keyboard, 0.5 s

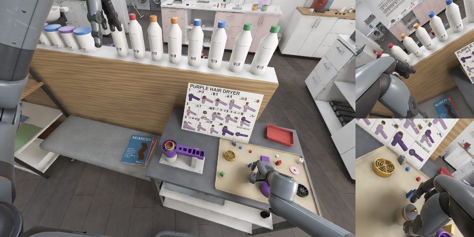R 380 727 277, 0 100 3, 30 -3 95, 23, tips 17 19 123, 26 74 125, 6 44 75, -13 40 67. L -198 154 456, 0 100 0, -10 0 -99, 96, tips 17 13 122, 29 -106 123, 6 -107 125, -18 -107 121. Base. Camera 1624, 0 75 66, 100 0 0

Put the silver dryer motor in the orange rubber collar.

R> f3 x21 thumb 0 7 -1 index 0 -8 -1 middle 0 0 -1 ring 0 0 -2
